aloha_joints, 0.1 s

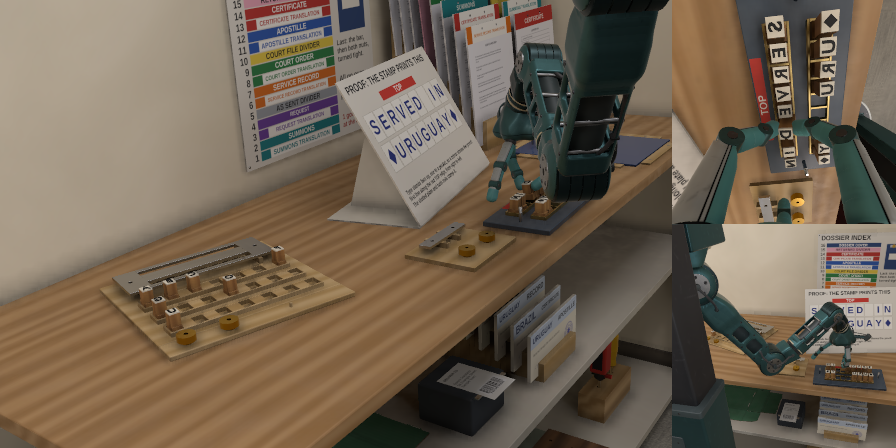R joints 54 26 97 10 -86 162, 375 -388 53, -4 -4 -100, -83 56 2, 80, tips 0 -13 152, 16 9 150, -99 57 134. Torso joints 604. Base. Camera -237 947 519, 59 -74 -34, -80 -60 -8
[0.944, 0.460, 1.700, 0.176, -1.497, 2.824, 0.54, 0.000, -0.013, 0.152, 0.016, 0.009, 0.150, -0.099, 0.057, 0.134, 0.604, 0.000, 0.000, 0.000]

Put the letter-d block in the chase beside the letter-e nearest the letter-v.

[0.942, 0.455, 1.692, 0.175, -1.482, 2.822, 0.44, 0.000, -0.008, 0.150, 0.009, 0.005, 0.147, -0.099, 0.057, 0.134, 0.604, 0.000, 0.000, 0.000]
